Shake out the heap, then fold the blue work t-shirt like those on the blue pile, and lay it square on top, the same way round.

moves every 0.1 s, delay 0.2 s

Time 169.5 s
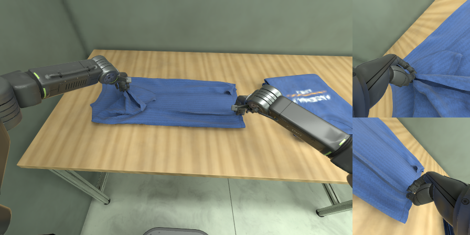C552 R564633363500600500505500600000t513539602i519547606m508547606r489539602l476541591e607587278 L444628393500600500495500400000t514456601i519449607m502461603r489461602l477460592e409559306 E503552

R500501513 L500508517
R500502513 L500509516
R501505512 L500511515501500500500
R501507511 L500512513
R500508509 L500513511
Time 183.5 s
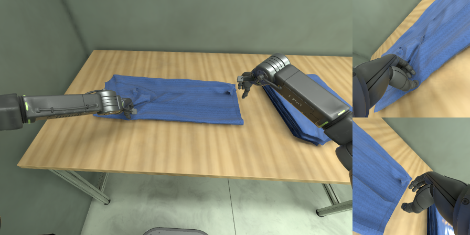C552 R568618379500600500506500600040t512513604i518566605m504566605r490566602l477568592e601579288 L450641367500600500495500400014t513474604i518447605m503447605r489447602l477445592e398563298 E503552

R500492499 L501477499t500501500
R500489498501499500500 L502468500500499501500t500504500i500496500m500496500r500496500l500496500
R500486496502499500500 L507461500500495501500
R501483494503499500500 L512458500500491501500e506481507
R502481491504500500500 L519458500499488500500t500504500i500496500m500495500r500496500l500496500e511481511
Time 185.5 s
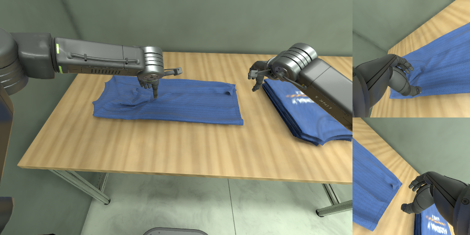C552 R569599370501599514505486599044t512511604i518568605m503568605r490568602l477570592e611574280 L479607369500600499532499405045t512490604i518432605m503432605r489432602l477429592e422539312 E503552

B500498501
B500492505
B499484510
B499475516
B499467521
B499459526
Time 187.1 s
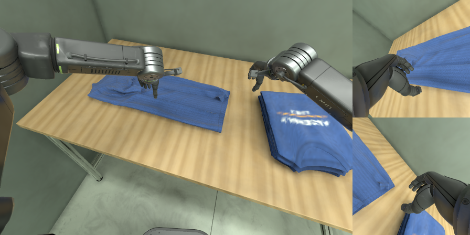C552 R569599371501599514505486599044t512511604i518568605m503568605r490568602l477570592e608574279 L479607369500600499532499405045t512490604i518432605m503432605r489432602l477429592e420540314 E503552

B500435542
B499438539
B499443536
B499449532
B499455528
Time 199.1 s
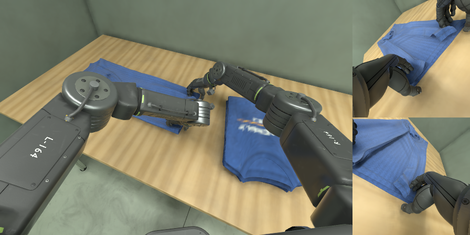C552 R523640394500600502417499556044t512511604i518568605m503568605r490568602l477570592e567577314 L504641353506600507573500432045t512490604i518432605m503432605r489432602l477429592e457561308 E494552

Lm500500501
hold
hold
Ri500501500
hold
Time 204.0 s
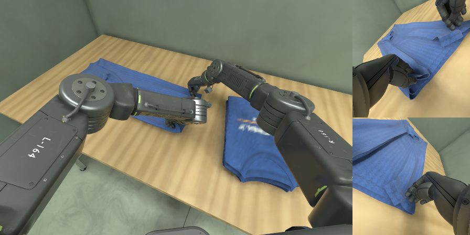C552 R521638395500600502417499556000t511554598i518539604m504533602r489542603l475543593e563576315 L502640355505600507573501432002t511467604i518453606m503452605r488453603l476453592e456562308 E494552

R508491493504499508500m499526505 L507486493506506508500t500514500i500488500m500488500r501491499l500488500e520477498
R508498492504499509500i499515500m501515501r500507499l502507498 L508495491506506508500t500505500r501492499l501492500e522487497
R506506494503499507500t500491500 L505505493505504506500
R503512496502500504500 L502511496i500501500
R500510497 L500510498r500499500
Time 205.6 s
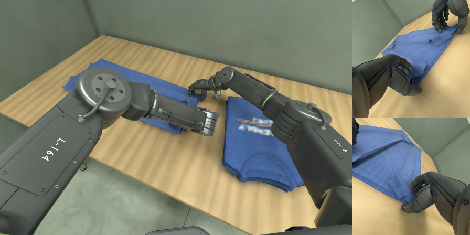C552 R524640393487599508418485555044t513511604i518568605m503568605r489568602l477570591e573581311 L505640353495599516566516427044t513489604i518432605m504432605r490432602l477430592e464557307 E494552

R499499499 L499499499
Lt499502500
R498498500t501497500
Rt500498500
hold
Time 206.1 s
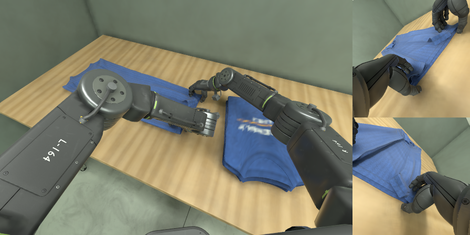C552 R524641393488599509418485555044t513511604i518568605m503568605r489568602l477570591e573582310 L506641353495599516566515427044t513488604i518432605m504432605r490432602l477430592e465558307 E494552

hold
R499499498t500501500
R499500498 L499501499
R499502498
L498502500
R498503499 L498503500
hold
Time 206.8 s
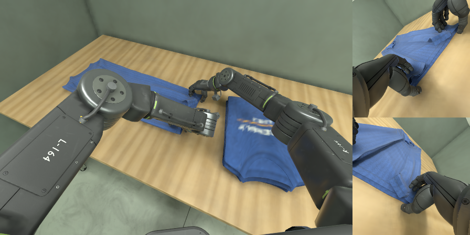C552 R524641393487599509418484555045t513511604i518568605m503568605r489568602l477570591e574582310 L505641353495599516566516427044t513489604i518432605m504432605r490432602l477430592e465558307 E494552

Rt500502500i500499500r500496500l500496500 Lt500499500r500503500l500503500
Rt501511500i500495500m500497500r500494500l500494500 L498502501t500492500i500504500m500501500r500505500l500505500
R498502500t502521497i499489499m500495499 Lt501482498i500509500m500504500r500505500
R497502501t503535490i499482497m500491498 L497502502t502468492i499516498m500508499
R496502501t503533487i499481495m500489497r500495500l500496500 L497502502t503469489i499517496m500511498r500504500l500504500
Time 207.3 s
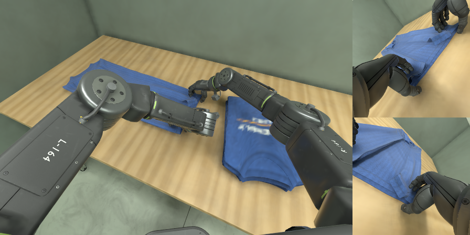C551 R524641394488599509418485555043t512511604i518567605m503567605r489565602l477566591e573582311 L505641353495599516566515427044t513489604i518433605m504432605r490435602l477433592e464559308 E494552

R497500500500500500500t503526486i500480494m500487497r500493500l500493500 L497500501t502477490i500516495m500512497r500507500l500507500
R498501499t501510496i500487496m500491499r500492500l500492500 L498500500t501491497i500510498m500509499r500508500l500508500
Rt500503500i500490498r500494500l500493500 L497501501t500497500i500507499r500507500l500507500
R498501499t500501501i500491498m501496500r500495500l500495500 L497502502i500508498m500504500r500506500l500506500
R497502500t500498502i500493499r500496500l500496500 L497503502t499499500i500506498m500503500r500505500l500505499
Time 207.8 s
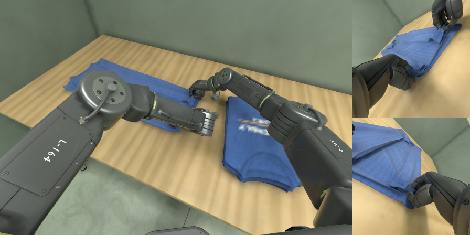C552 R523641394487599509418484555000t515543596i518553603m503554603r489556602l477558591e571582311 L505642354495599516566516427000t515459598i518448603m504445603r490443602l477441592e464559307 E494552

R497502500t500503500i499491498m500495500l500497500 L497502502t500495499i500508498m500503500
R497502500r500498500 Lm500503500r500503500l500502500
R497502500t502513494i499487495m500493498r500498500l500498500 L497502502t501486494i499512496m500505499
R497503501t503516492i500485494m501492497r500497500l500498500 Lt502480489i499516493m500507498r500503500l500502500
R497503501t504522486i500480491m501490496l500498500 L497503502t503475484i499520491m500509497r500503500l500502500
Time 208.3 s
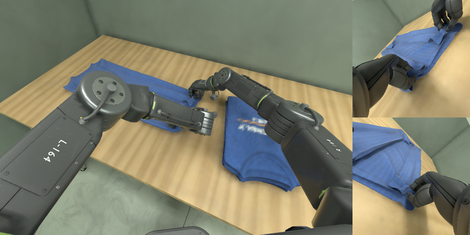C551 R522641395487599509418484555000t513540599i517551605m503552604r489550602l477551591e570582312 L504642355495599516566516427000t515461600i518449604m503449603r489449602l477449591e464559308 E494552

R497502501t504524484i499479490m501489496 L497503502t504474482i499522490m501509496r500503500l500502500
R497502501l500499500 L496502502t504474482m501510496l500502500
R497502501t505524484i501478490m501489496r500499500l500499500 L496502502i499523489r500503500
R497502500i499477489m500488495l500498500 L497502502t503474481i498524489
Rt504524483r500499500 Lt503473481m500509496l500501500
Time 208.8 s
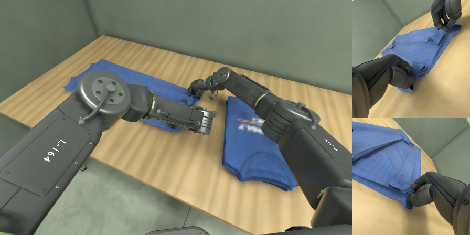C551 R521641396487599509418484555000t513542599i517551605m504551604r489547602l477549591e568582313 L503642356494598516566516427000t515460600i518449605m504451603r489452602l477451592e463559308 E494552

Rt504524483i498476489m500488495r500498500
Rt504524483l500499500 Li499525488m500509496r500501500l500501500
Ri497476489l500499500 Ll500501500
Rt505524483i497475488m501492496r500498500l500498500 Lm501509496r500501500l500501500
hold
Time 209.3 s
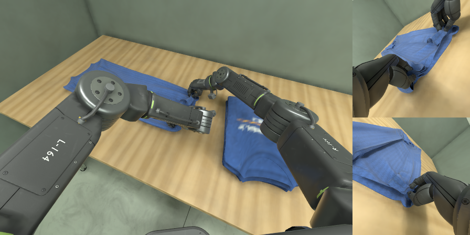C552 R521641396487599509418484555000t513544599i519551605m502545603r489544602l476546592e567582313 L503642356494598516566516427000t515459600i516448605m503453603r489455602l477454592e463559308 E494552

Rt505524483 Lt504473481
hold
Rm502492496
R499502499i497474488
Rt505524482
Rm500491496
hold
Rl501499500
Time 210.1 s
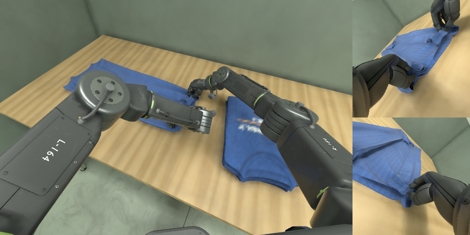C552 R521641396487599509418484555000t514544599i520551606m504545604r489543602l476545591e567582313 L503642356494598516566516427000t515459600i516448605m503453603r489455602l477454592e463559308 E494552

Rt505525482r500499500
R499499499i497474487 L498499500499500499500
R499496499499500498500m501491495 L498496500e493502501
R498491500i497473487 L497491500499499498500i500526488m501509496
R498486500498500497500 L497486500498499497500t504473481
R497481500498500497500t505525481 L496481500498498497500l500501500
R496478501498500496500l500499500 L495478500497498497500r500501500
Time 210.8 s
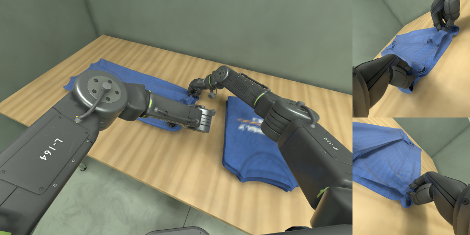C552 R521640395488599508418485556000t513544599i519552606m503545604r489542602l477544591e567581312 L503641356495599515566515426000t515459600i517448605m503453603r489456602l477454592e461559308 E494552

R494476502498501496500 L494477501497497497500m501508496
R493477503498502496500 L493477503497497497500e490484502
R492478503498502497500 L492479503497497497500e491486502
R492480503498502497500 L492481504497497497500t503473481e491487500
R493484502 L493485503e492489500
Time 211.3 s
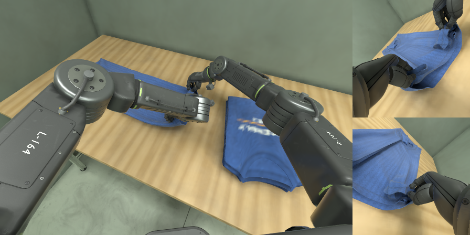C552 R519632397493600505418491557000t513544599i519552606m503545604r489542602l477543591e567576314 L501632357499599512569509428000t516458600i518448606m504454603r489456602l477455592e457554309 E494552

R494487501499501498500 L494488503i499527487
R496492500 L496493501499499499500t503473480m500509496l500501500
Lr500501500
Li499528487
hold
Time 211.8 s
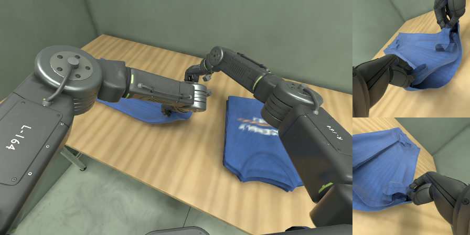C552 R517626398496600503419495558000t513544599i519552606m503545604r489542602l477543591e565571316 L499626358501600509571505430000t516458600i517448606m504454604r489456602l477455592e454548309 E494552

hold
Lt503472480
Lm499510495
R501501497 L500501498
R503504496 L502504496501501501500t503472479i498529486r500501500l500501500
R505508494500499500500 L504508495t503472479
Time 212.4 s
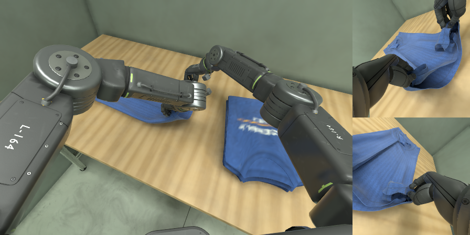C552 R517625398496600503419495558000t513544599i519552606m503545604r489542602l477543591e564571316 L499626358502600508572504430000t516458600i518447606m503456603r489457602l477456592e453548309 E494552

R507510494500499501500 L506511494501502502500i498530486r500501500
R509513493500498501500 L507514494502502502500
R509515493500498501500 L507515494502502502500t503471479r500501500l500501500
R509517494501497501500 L507516494502502502500
R509517495 L505515495502502502500
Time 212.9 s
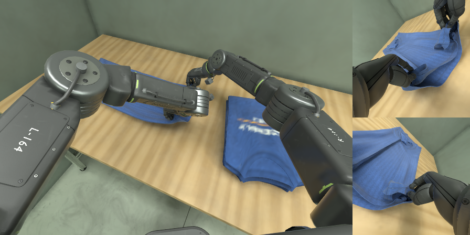C552 R520630396495600503418494557000t513544599i519552606m503545604r489542602l477543591e567574315 L501631356500599510570508429000t516457600i518447607m502459602r489459602l476457592e457552309 E494552

R508517496501497502500 L505514495502502502500t503471478i498531485
R507515496 L503512496502501501500m502506497
R505512496501498501500 L502510497502501501500r500501500
R504508497 L501507497
R502504498501499500500 L501504498
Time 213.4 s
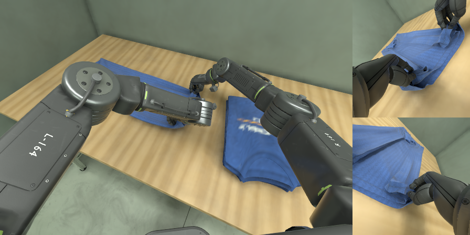C552 R523637396493600504416492554000t513544599i519552606m503545604r489542602l477543591e566578314 L503636355497599512568511428000t516457601i518447607m503459602r489459602l476457592e460555308 E494552

L500501498501500500500
hold
hold
hold
Rt505525482i497473487
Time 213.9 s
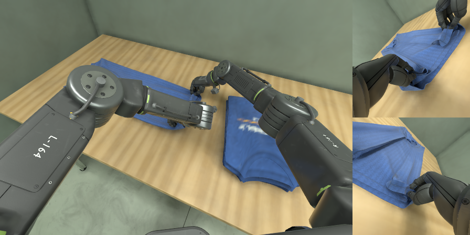C552 R524639396493600505416491553000t513544599i519552606m503545604r489542602l477543591e566579313 L503638355497599514568512427000t516457601i518447607m503459603r489460603l476457592e461557308 E494552

Rt503514491i498481492m500496498r500503500l499504501
Rt500494502i498494497m500505500r500508500l499509501
Rt499480505i498503499m500510501r500512500l499510500
Rt499478505i497504499m500511501r500510500l500510499
Rt500478504i499505500m500509501r500507500
Rt500492501i499504500m500506501l501504500
Rt500499500m501504501
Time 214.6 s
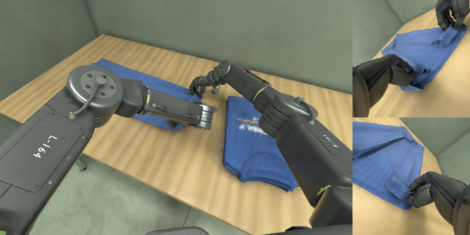C552 R524639396493600505416491553011t513529603i518554605m503553604r489553602l476553592e566579313 L503638355497599514568512427000t516457601i518447607m503459603r489460603l476457592e461557308 E494552

Rt500499500i500504500m501506501r500504500l500505500
R501496497t500493500i500510499m501512500r500509500l500510500
R502492497t500487500i500516499m500518499r501512500l500513500
R504487496i500515499m500517499r500511500l501509500e508492502
R505485496i500508500m500512499
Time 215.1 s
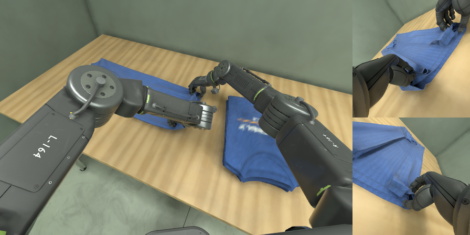C552 R524639396493600505416491553031t513519604i517562605m504562605r489560602l477562592e566579313 L503638355497599514568512427000t516457601i518447607m503459603r489460603l476457592e461557308 E494552

R505487496i500499501m500499500r500503500l500503500
R504491496i500495501m499493501
hold
hold
hold
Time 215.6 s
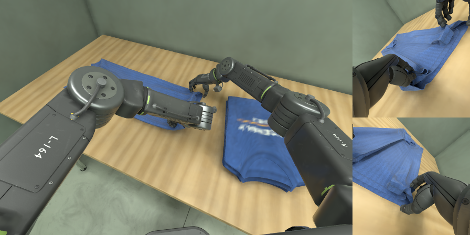C552 R526635395493600505416491553053t513508604i517573605m504575605r489571602l477573592e571577313 L503638355497599514568512427000t516457601i518447607m503459603r489460603l476457592e461557308 E494552

hold
R500498498499502500500
R500497499499506500500
R500495500499510499500
R500494501499514499500
R500493501498517498500
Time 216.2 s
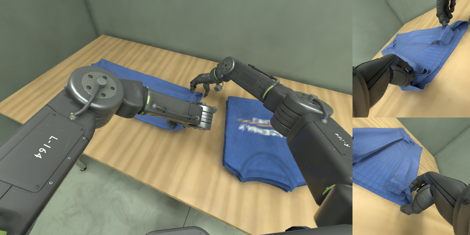C552 R526634395493600504418492556050t513508604i517571605m503571605r489571602l477573592e572577313 L503638355497599514568512427000t516457601i518447607m503459603r489460603l476457592e461557308 E494552

R499494501498519498500
R499494501498520498500
R499495501498521498500
R499495502498521498500
R499496502498521498500
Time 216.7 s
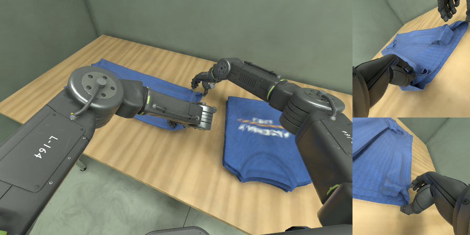C552 R527632396497600502436496577050t513508604i517571605m503571605r489571602l477573592e576573313 L503638355497599514568512427000t516457601i518447607m503459603r489460603l476457592e461557308 E494552

R499497502498521498500
R498498501498521498500
R499498501498521499500
R498499501498521499500e489494505
R498500502498521499500
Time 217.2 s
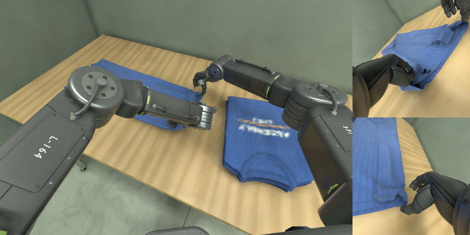C552 R527631397500600499462500593050t513508604i517571605m503571605r489571602l477573592e575570314 L503638355497599514568512427000t516457601i518447607m503459603r489460603l476457592e461557308 E494552

R498501502498521499500
R498501502498521500500
R498502502498520500500
R498503501498520499500
R498504501498520499500
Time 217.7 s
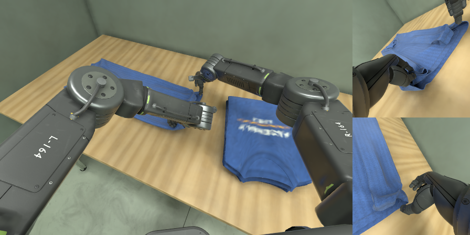C552 R526632398499600497489503599050t513508604i517571605m503571605r489571602l477573592e571568315 L503638355497599514568512427000t516457601i518447607m503459603r489460603l476457592e461557308 E494552

R497504501498520499500
R497504501498518499500
R497503501498515500500
R498502500499511500500
hold
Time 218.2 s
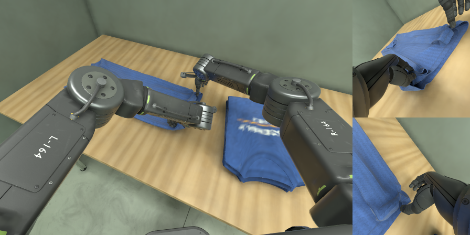C552 R526634400499600493517507598050t513508604i517571605m503571605r489571602l477573592e564569317 L503638355497599514568512427000t516457601i518447607m503459603r489460603l476457592e461557308 E494552

R499500499500503499500
hold
hold
hold
R499499498
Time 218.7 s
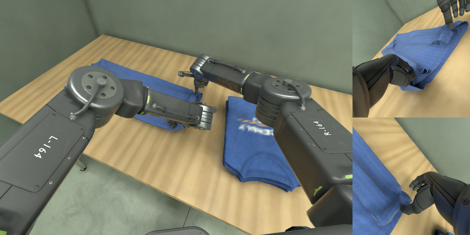C552 R525634400498600493524508597050t513508604i517571605m503571605r489571602l477573592e559570317 L503638355497599514568512427000t516457601i518447607m503459603r489460603l476457592e461557308 E494552

R498501497
R497502497500501500500
R495504496
R495504496501502500500
R495505496
R496505497501502500500
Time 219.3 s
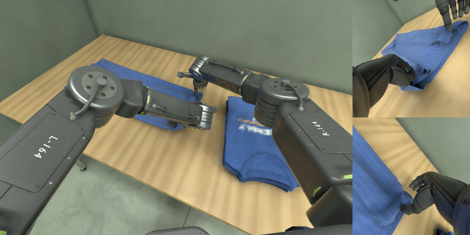C552 R524636399498600493525508596050t513508604i517571605m503571605r489571602l477573592e559570317 L503638355497599514568512427000t516457601i518447607m503459603r489460603l476457592e461557308 E494552

R497506497
R498506498
R499506498
R499506498
R499506498
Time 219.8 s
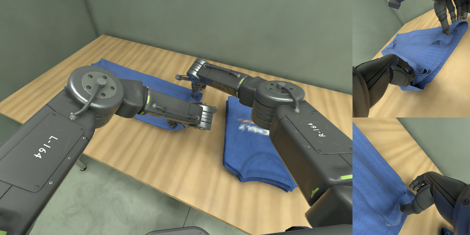C552 R523638399498600493527507596050t513508604i517571605m503571605r489571602l477573592e557572317 L503638355497599514568512427000t516457601i518447607m503459603r489460603l476457592e461557308 E494552

R499506498
R500507498
R500507498
hold
R500499498i501500500
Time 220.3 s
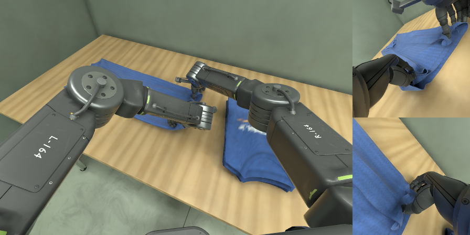C552 R523641399498600494527507596050t513508604i517571605m503571605r489571602l477573592e556573317 L503638355497599514568512427000t516457601i518447607m503459603r489460603l476457592e461557308 E494552

hold
Rm501499500
hold
hold
hold
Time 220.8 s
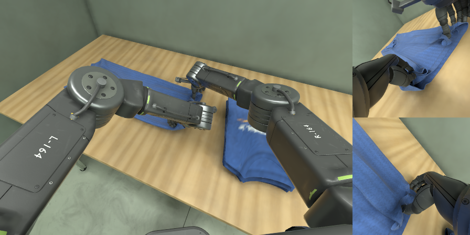C552 R523641399498600493527507596050t513508604i518571605m504571605r489571602l477573592e556573317 L503638355497599514568512427000t516457601i518447607m503459603r489460603l476457592e461557308 E494552

hold
R500500498t499500500
R500501498
hold
R499502498m499500500
Ri499500500
Rt500501500r500497500l500497500
Rt501509500i500496500m500498500r500494500l500494500
Rt502519498i500490499m500495499
Rt502528495i500485499m500492499l500497500
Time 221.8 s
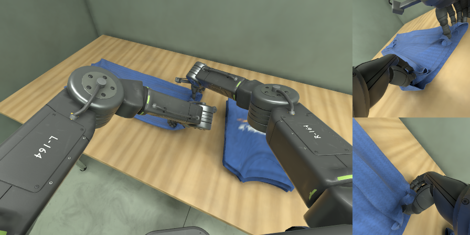C552 R523641399498600494527507596050t512508604i517571605m503571605r490570602l477572592e556574317 L503638355497599514568512427000t516457601i518447607m503459603r489460603l476457592e461557308 E494552

Rt502522495m500493499r500496500l500496500
R501502499t501511498i500493499m500493500r500493500l500493500
R500502499t500500501m500495500r500491500l500492500
Rt499495502i500498500r500493500l500493500
Rt499494502i500500501m500498501r500495500l500495500
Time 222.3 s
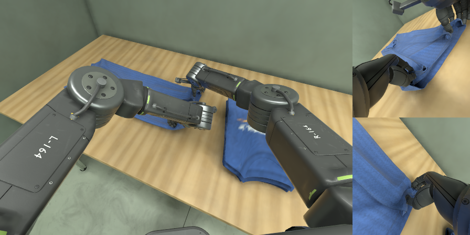C552 R523642399498600494527507596014t514532601i517557604m503562604r490562602l477564592e555574317 L503638355497599514568512427000t516457601i518447607m503459603r489460603l476457592e461557308 E494552

Rt499494502
hold
Rt500494501i500503500m500501500r500502500l500502500
Rt500490501i500505500m500504500r500507500l500507500
Rt500489502i500507501m500505501r500509500l500509500
R500502498t500489502i500507501m500505501
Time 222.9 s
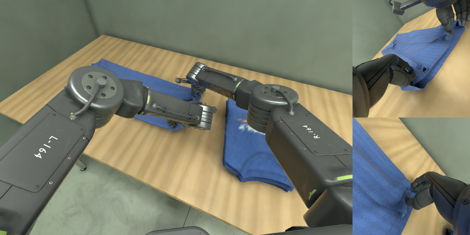C552 R523642399498600494527506596018t513526603i517556604m503558605r490555602l477557592e555574317 L503638355497599514568512427000t516457601i518447607m503459603r489460603l476457592e461557308 E494552

Rt500491501i500507501m500504501
Rt500492501i501507501m500504501
Rt500493500
Rt500501500i500502501m500501501r500496500l500497500
Rt501509499i500498500m500499500r500493500l500493500
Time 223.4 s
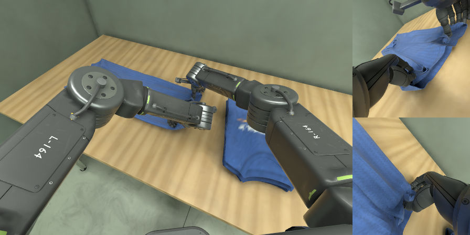C552 R523641399498600494527507596033t513516605i517561605m503562605r489563602l477565592e555574317 L503638355497599514568512427000t516457601i518447607m503459603r489460603l476457592e461557308 E494552

Rt501518497i500494499m500496499
R500502498t502525493i500489497m500494498
Rt503529489i499484496m500492498r500498500l500498500
Rt503523489i499485496m500492498r500497500l500497500
R500501498t502514494m500494499r500496500l500496500
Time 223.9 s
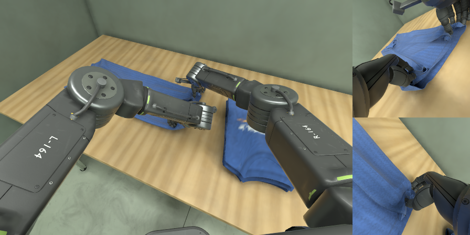C552 R523642399498600494527507596009t514533601i518554603m503557604r489557602l477558592e555574317 L503638355497599514568512427000t516457601i518447607m503459603r489460603l476457592e461557308 E494552

Rt502511495i500490497r500496500l500496500
Rt501507498i500492498m500497500r500496500l500496500
Rt500502500i500495499m500498500r500497500
R500502498i500494499r500497500l500498500
Rt500502500i500495499m500498500l500498500
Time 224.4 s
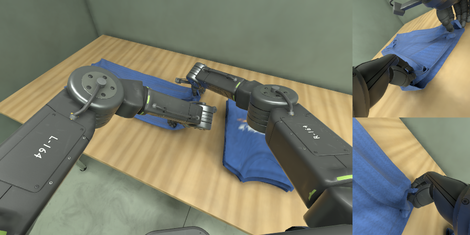C552 R523642399498600494527506596002t514538600i517552604m503553604r489552602l476553592e555574317 L503638355497599514568512428000t516457601i518447607m503459603r489460603l476457592e461557308 E494552

Rt501507497i500492498m500496499
Rt503518491i499487495m501493498
Rt504525485i499482493m501491497r500499500
Rt505528482i499480491m501491496l501499500
Rt505528481i500478491m500490496r500498500
Rt505529480i499478490l500498500
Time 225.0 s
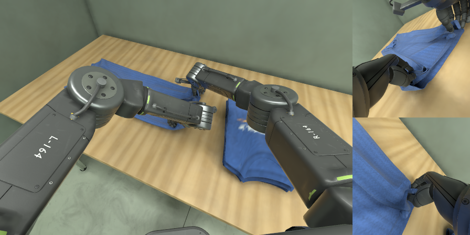C552 R523642399498600494527506596000t513538601i516551604m504550604r489549602l476550592e555574317 L504638355497599514568512427000t516457601i518447607m503459603r489460603l476457592e461557308 E494552

Ri498477490m500489495r500498500l500498500
Rt505529480r500498500l500498500
R499502498i498476489m501490495l500498500
R500502498r500498500
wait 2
R500499498 L499497500
R500495498 L498495500
